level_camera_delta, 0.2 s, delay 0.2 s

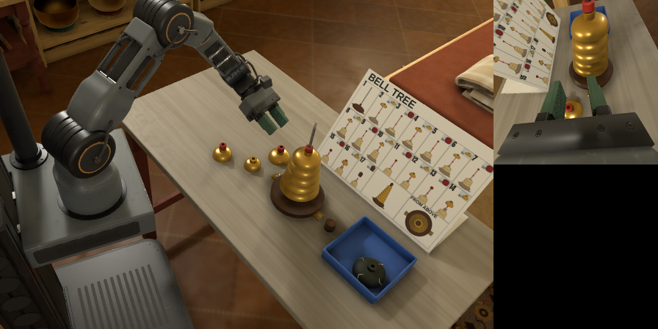R 149 841 907, 65 43 -63, -69 0 -72, 36. Base. Camera 1734, 6 74 67, 100 -8 0

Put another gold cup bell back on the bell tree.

R483553561500505500500 B500500500
